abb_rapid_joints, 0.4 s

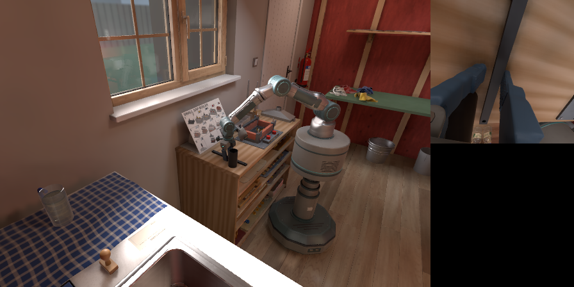R joints -100 58 72 -8 58 -123, -47 639 15, 14 -12 -98, 72 -67 19, 32. Torso joints 170. Base. Camera -1338 847 822, 87 -7 -48, -8 -100 1
MoveAbsJ [-99.5,58.4,72.3,-8.1,57.8,-122.7], vmax, fine, tool0;
g_MoveTo 32.2;
Set_torso [169.9];
Set_base [0.0,0.0,0.0];

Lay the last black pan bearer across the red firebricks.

MoveAbsJ [-99.6,59.2,71.5,-8.4,58.4,-122.5], vmax, fine, tool0;
g_MoveTo 0.0;
Set_base [-0.1,0.0,0.0];
